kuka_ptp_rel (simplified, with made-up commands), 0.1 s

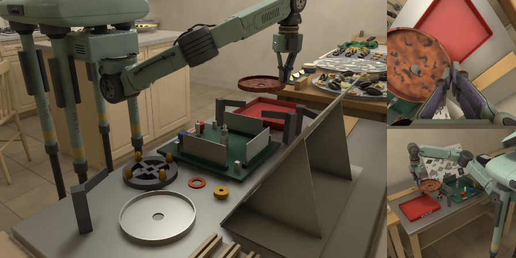R joints -1 115 -82 69 -69 106 -63, 668 366 172, 0 0 -100, 66 75 0, 3. Torso joints 555. Base. Camera 1114 -643 445, -60 70 -40, 76 64 -2

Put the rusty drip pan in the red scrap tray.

PTP_REL {A1 -3.37, A2 -0.80, A3 -1.34, A4 -2.75, A5 -1.00, A6 -0.52, A7 0.06}
GRIP(0.4)
